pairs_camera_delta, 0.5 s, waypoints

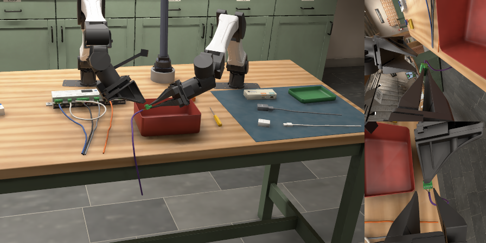R -127 -68 1566, 53 82 23, 33 5 -94, 33. L -91 -50 1572, -88 43 -23, 41 90 13, 6. Camera 762, 6 -90 -43

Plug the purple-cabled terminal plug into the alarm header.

R: position x=+10 y=-18 z=-1 rotation rx=-9.6 ry=+3.4 rz=+24.5 | L: position x=+0 y=+0 z=+0 rotation rx=+0.1 ry=+0.0 rz=+0.0 grip=-3
